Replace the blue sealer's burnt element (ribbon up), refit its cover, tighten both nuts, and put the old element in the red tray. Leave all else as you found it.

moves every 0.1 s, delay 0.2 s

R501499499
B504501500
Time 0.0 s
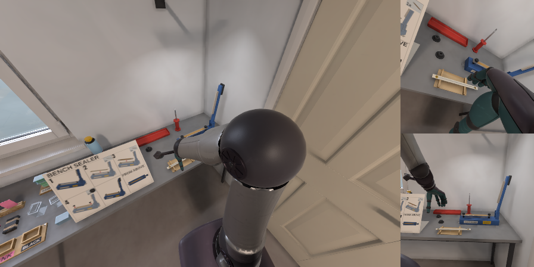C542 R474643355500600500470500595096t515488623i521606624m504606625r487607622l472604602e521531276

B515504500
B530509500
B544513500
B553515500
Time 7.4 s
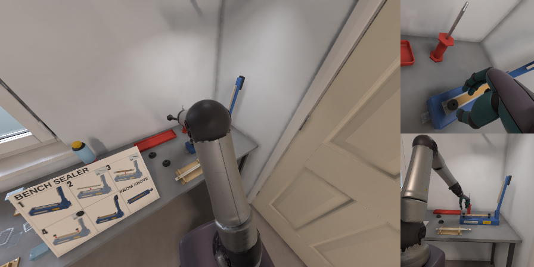C542 R488642404500600500528499596036t515522624i524572626m506572625r490540566l479539560e506543305

R500527498
R501523498
R501518499
R501511499
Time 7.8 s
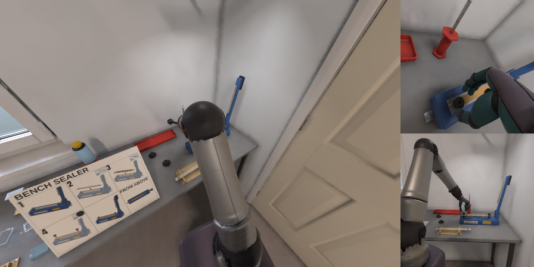C542 R488649404500600500528500596036t515522624i524572626m506572625r490540566l479539560e503545307

hold
hold
hold
Rt500505500i500494500m500495500
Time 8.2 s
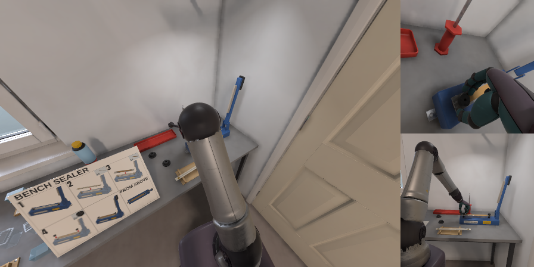C542 R488654403500600500528501596036t515522624i524572626m506572625r490540566l479539560e501547309

hold
Ri500494500m500495500
Rt500504500i500494500m500495500
Ri500494500m500495500
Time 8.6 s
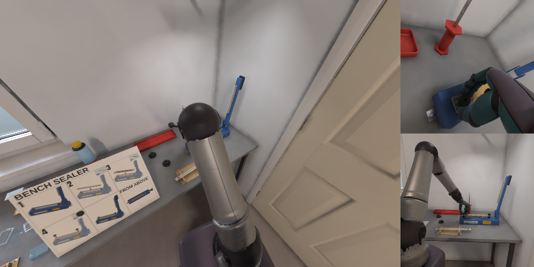C542 R488654403500600500528501596027t515526624i524567626m506568625r490540566l479539560e501547309

Rt500504500i500494500m500495500
Rt500499500i500499499m500494500
Rt500506498i499495498m500497498
Rt501517495i498490497m500493496r500500497l500500498
Rt502526491i497485495m500489494l501500497
R501499499500498500500t502520494i498488496m500491496r500500497
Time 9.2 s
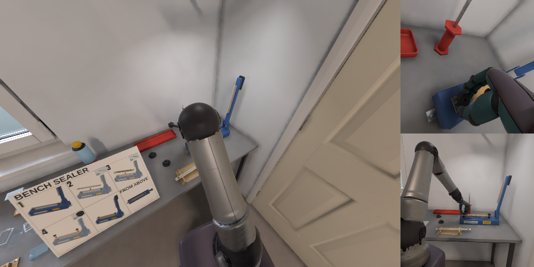C542 R488654404500600500528500596020t515528624i524563626m506563626r490540566l479539560e501547309

R501500499500485500500t501518494r500500497l501501497
R501500499500470500500r500500497
R501500499500459500500t502520493i498488496m499490496r500500497l500500498
R501500499500454500500t502523492i498487495m499489495r500500497l500500498e574499521
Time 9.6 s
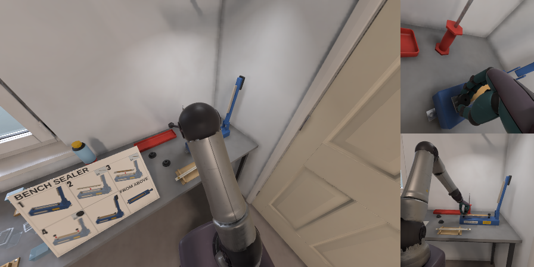C542 R488654404500600499520501598017t516530624i524562626m507563625r490540562l479540556e505546310

R501500499500453500500t502525491i497485495m499487495l500500498e583507524
R501500499500453501500t502525490m500487494r500501497l500501498e588517526
R501500499500452501500l500501498
R501500499500449501500
